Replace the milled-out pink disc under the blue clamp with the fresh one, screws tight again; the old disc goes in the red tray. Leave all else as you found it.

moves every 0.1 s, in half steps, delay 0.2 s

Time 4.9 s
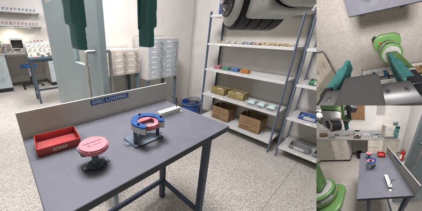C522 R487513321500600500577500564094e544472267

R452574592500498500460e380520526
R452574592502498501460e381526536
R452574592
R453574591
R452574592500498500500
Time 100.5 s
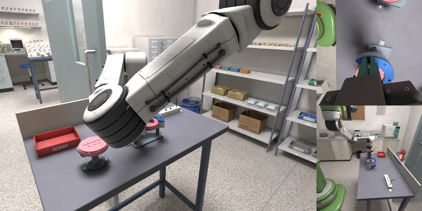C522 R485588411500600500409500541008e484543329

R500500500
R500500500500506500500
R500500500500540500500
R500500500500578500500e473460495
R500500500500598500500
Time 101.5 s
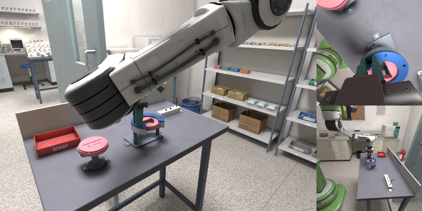C522 R485589411500600500470500596016e476531329

R502498501500604500500
R500498500500604500500
R500500500500604500500
R500500500500604500500e483456513
R500498500500604500500
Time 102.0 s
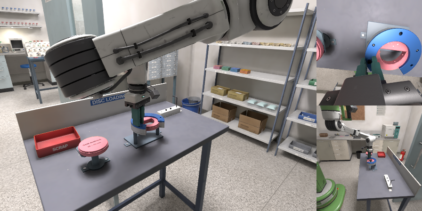C522 R485589411500600500561500579016e470519331

R500498500500604500500
R500500500500604500500
R500500500500604500500e488462516
R501500498500604500500
R500498500499604502500e496488507
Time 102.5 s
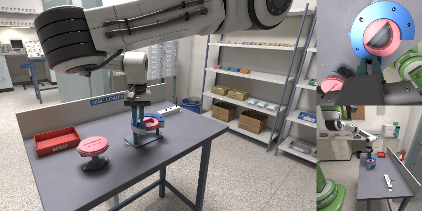C522 R485589411500600500599500487016e465506334

R500498500499604502500
R501500498500604500500e499492506
R501500498500604500500e501502498
R500500500500598500500
R500498500500566500500
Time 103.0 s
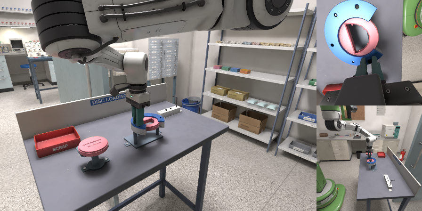C522 R485589411500600500547500412016e464504336

hold
hold
R500500500500500500500
hold
R500500500500500500485
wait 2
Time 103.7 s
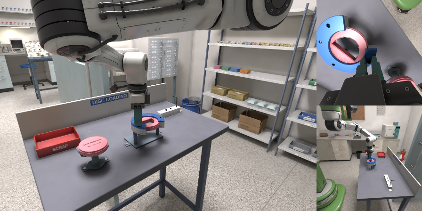C522 R485589411500600500510500400016e464502336

hold
hold
hold
R500498500500494500500
R500498500500460500500
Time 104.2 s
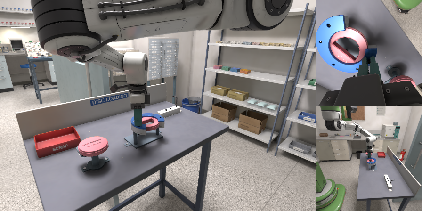C522 R485589411500600500510500400008e464502336

R500498500500420500500
R500498500500398500500
R500498500500394500500
R500498500500394500500
R500498500500394500500
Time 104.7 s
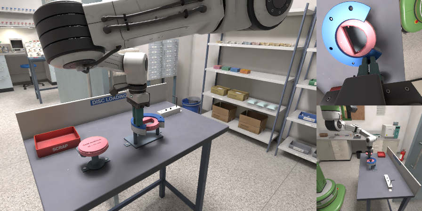C522 R485589411500600500570500429008e466510333

R500498500500394500500e515538491
R500498500500392500500
R500498500501392498500
R500498500503394499500
R499498502500394500500e521544492
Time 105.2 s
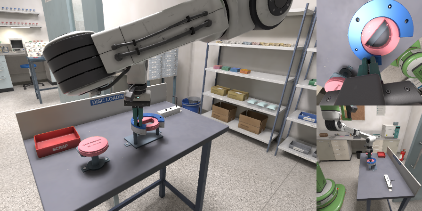C522 R485589411500600500598500519008e471521330

R499498502500392500500
R499498502500392500500
R499498502502394501500e528548496
R498498499502394501500
R498498499500394500500e521534501
